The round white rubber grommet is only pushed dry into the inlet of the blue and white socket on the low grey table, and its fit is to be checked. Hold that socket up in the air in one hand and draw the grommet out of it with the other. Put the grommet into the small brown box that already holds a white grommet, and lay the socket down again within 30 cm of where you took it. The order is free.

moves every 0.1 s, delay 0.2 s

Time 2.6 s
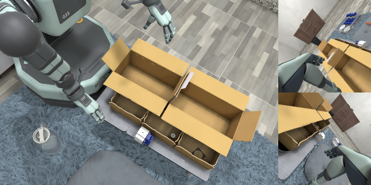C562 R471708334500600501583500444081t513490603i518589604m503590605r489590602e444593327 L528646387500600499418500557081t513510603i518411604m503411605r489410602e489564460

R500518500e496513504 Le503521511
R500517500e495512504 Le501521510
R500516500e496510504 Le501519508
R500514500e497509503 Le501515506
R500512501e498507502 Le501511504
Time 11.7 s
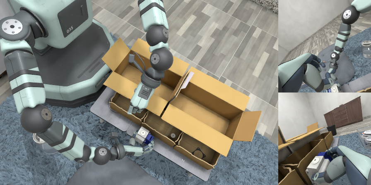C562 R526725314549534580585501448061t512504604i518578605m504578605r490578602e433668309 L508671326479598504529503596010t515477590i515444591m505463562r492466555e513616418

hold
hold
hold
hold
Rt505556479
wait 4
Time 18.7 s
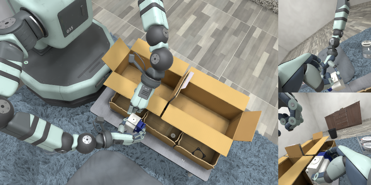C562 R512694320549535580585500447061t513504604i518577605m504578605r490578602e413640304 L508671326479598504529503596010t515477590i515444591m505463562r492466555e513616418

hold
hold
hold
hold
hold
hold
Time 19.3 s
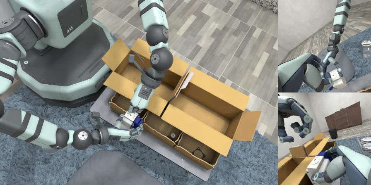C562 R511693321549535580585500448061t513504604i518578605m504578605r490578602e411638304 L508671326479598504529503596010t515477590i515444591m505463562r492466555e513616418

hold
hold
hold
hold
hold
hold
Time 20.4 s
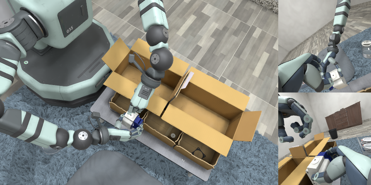C562 R511693321549535580585500448061t513504605i518578605m504578605r490578602e411638304 L508671326479598504529503596010t515477590i515444591m505463562r492466555e513616418

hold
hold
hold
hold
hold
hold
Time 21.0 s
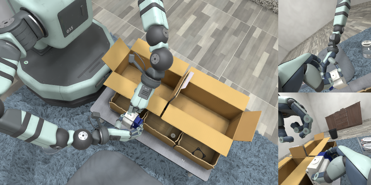C562 R511693321549535580585500448061t513504604i518578605m504578605r490578602e411638304 L508671326479598504529503596010t515477590i515444591m505463562r492466555e513616418

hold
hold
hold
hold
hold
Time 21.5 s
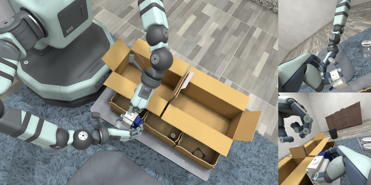C562 R511693321549535580585500448061t513504604i518578605m504578605r490578602e411638304 L508671326479598504529503596010t515477590i515444591m505463562r492466555e513616418

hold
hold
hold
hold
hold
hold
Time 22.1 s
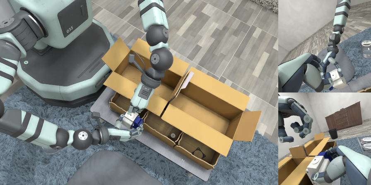C562 R511693321549535580585500448061t513504604i518578605m504578605r490578602e411638304 L508671326479598504529503596010t515477590i515444591m505463562r492466555e513616418

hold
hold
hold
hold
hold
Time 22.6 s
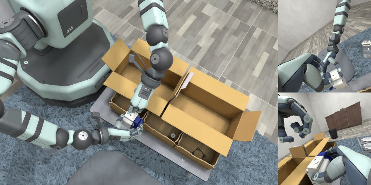C562 R511693321549535580585500448061t513504604i518578605m504578605r490578602e411638304 L508671326479598504529503596010t515477590i515444591m505463562r492466555e513616418

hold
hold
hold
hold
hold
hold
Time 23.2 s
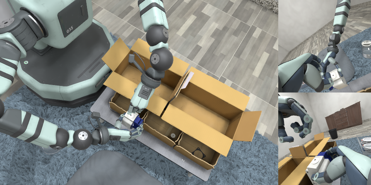C562 R511693321549535580585500448061t513504604i518577605m504578605r490578602e411638304 L508671326479598504529503596010t515477590i515444591m505463562r492466555e513616418

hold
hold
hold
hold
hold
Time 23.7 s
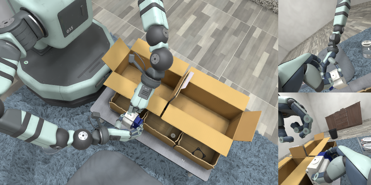C562 R511693321549535580585500448061t513504604i518577605m504578605r490578602e411638304 L508671326479598504529503596010t515477590i515444591m505463562r492466555e513616418

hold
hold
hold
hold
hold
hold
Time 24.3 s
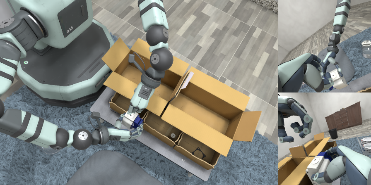C562 R511693321549535580585500448061t513504605i518578605m504578605r490578602e411638304 L508671326479598504529503596010t515477590i515444591m505463562r492466555e513616418

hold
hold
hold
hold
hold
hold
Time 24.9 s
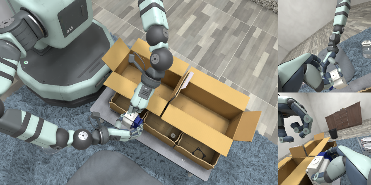C562 R511693321549535580585500448061t513504605i518578605m504578605r490578602e411638304 L508671326479598504529503596010t515477590i515444591m505463562r492466555e513616418

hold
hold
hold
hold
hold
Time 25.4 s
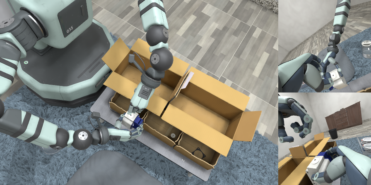C562 R511693321549535580585500448061t513504605i518578605m504578605r490578602e411638304 L508671326479598504529503596010t515477590i515444591m505463562r492466555e513616418

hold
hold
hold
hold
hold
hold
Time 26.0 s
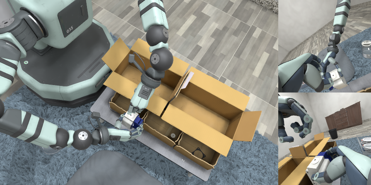C562 R511693321549535580585500448061t513504604i518578605m504578605r490578602e411638304 L508671326479598504529503596010t515477590i515444591m505463562r492466555e513616418

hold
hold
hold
Rr501489500
hold
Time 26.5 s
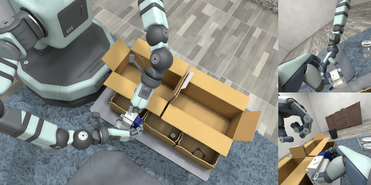C562 R511693321549535580585500448061t513504604i518578605m504578605r490578602e411638304 L508671326479598504529503596010t515477590i515444591m505463562r492466555e513616418

hold
hold
hold
hold
hold
hold
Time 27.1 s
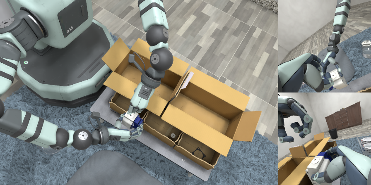C562 R511693321549535580585500448061t513504604i518578605m504578605r490578602e411638304 L508671326479598504529503596010t515477590i515444591m505463562r492466555e513616418

hold
hold
L500510498501499500500
L500520495502498500500
L500527494502498500500
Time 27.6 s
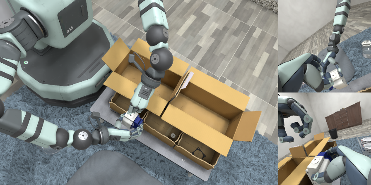C562 R511693321549535580585500448061t513504604i518578605m504578605r490578602e411638304 L508673325479598505528502596010t515477590i515444591m505463562r492466555e513617417

L501528495502498500500
L500523497
L500517500
L499509501
hold
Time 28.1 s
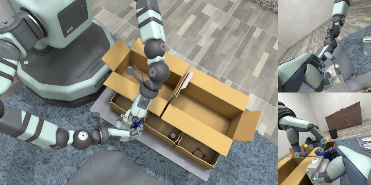C562 R511693321549535580585500448061t513504604i518578605m504578605r490578602e411638304 L509684323478597507526499597010t515477590i515444591m505463562r492466555e513623413

L500501501
hold
hold
hold
hold
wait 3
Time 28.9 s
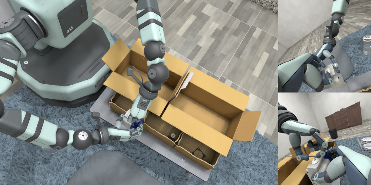C562 R511693321549535580585500448061t513504605i518578605m504578605r490578602e411638304 L509685323479597507526499597010t515477590i515444591m505463562r492466555e513624413

hold
hold
hold
hold
hold
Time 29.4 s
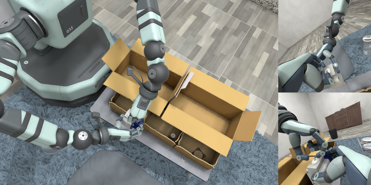C562 R511693321549535580585500448061t513504604i518578605m504578605r490578602e411638304 L509685323479597506526499597010t515477590i515444591m505463562r492466555e513624413

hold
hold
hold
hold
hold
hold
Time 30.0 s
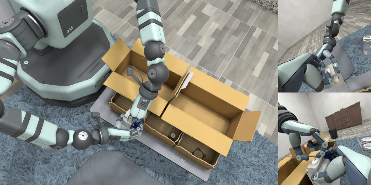C562 R511693321549535580585500448061t513504604i518578605m504578605r490578602e411638304 L509685323479597506526499597010t515477590i515444591m505463562r492466555e513624413

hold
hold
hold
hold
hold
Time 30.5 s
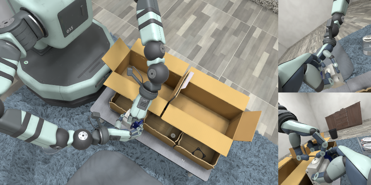C562 R511693321549535580585500448061t513504604i518578605m504578605r490578602e411638304 L509685323479597506526499597010t515477590i515444591m505463562r492466555e513624413

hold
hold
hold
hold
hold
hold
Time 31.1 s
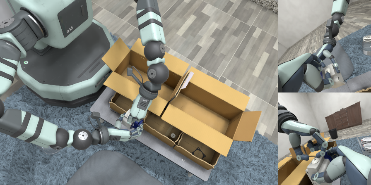C562 R511693321549535580585500448061t513504604i518578605m504578605r490578602e411638304 L509685323479597506526499597010t515477590i515444591m505463562r492466555e513624413

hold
Rt505555479
hold
hold
hold
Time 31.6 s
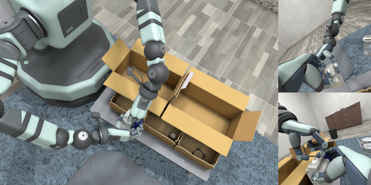C562 R511693321549535580585500448061t514504604i518578605m504578605r490578602e411638304 L509685323479597506526499597010t515477590i515444591m505463562r492466555e513624413

hold
Rt504555479
hold
hold
hold
hold
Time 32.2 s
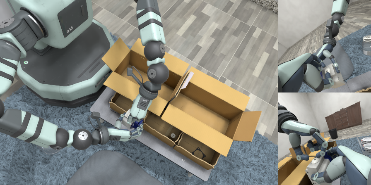C562 R511693321549535580585500448061t514504605i518578605m504578605r490578602e411638304 L509685323479597506526499597010t515477590i515444591m505463562r492466555e513624413

L499502501
L499504500
Rt503555479 L499506500
L500506501
L500505501
L500503501
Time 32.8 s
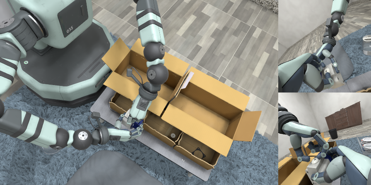C562 R511693321549535580585500448061t513504605i518578605m504578605r490578602e411638304 L509687323479597507526499597010t515477590i515444591m505463562r492466555e513625412

L500502501
L500502501
hold
L500502501i499500500
Li499500501
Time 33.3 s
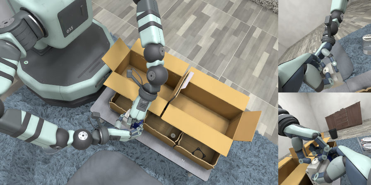C562 R511693321549535580585501448061t512504604i518577605m504578605r490578602e411638304 L509688323479597506526499597010t515477590i515444591m505463562r492466555e514625412

Rt505555479
hold
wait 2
Rt506555479
hold
hold
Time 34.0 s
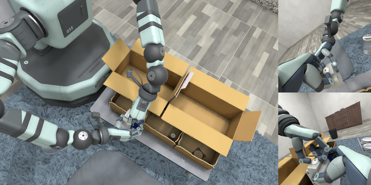C562 R511693321549535580585500448061t512504604i518577605m504578605r490578602e411638304 L509688323479597506526499597010t515477590i514445591m505464562r492466555e514625412

Li500499501
Li499499501
Rt506555479 Li499498501
Rr500489500
hold
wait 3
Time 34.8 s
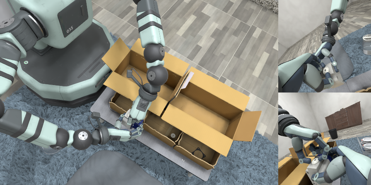C562 R511693321549535580585500448061t513504604i518578605m503578605r489578602e411638304 L509688323479597506526500597010t515477590i514444591m505464562r492466555e514625412

hold
L499502501498500501500
hold
hold
Lt499501501
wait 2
